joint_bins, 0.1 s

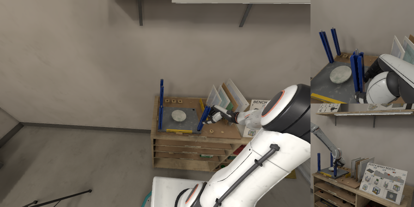R joints 40 19 119 52 61 -93, 548 -136 179, 2 57 -82, 100 -3 0, 6, tips 21 48 176, 22 86 178, 9 64 89, -14 61 80, -31 59 72. Torso joints 551. Base. Camera 23 162 821, 72 6 -70, 8 -100 0

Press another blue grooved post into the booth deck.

128 129 128 129 127 127 0 128 128 128 128 128 128 128 128 128 128 128 128 128 128 128 128 128 128 128
